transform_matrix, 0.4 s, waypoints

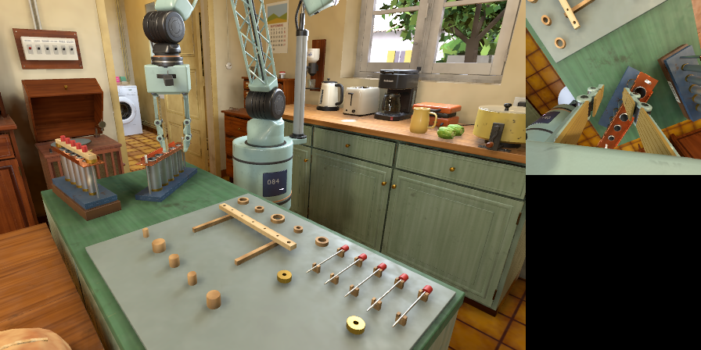R 315 -464 177, -4 1 -100, -33 -95 1, 49. Base. Camera 1318 -637 426, -85 41 -34, 44 90 0
matrix: 0.945 -0.325 -0.037 0.315 -0.325 -0.946 0.006 -0.464 -0.037 0.006 -0.999 0.177; gripper: 0.049
base: 0.000 0.000 0.000

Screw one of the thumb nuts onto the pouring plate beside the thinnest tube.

matrix: 0.998 0.063 -0.015 0.433 0.063 -0.998 0.010 -0.443 -0.015 -0.011 -1.000 0.155
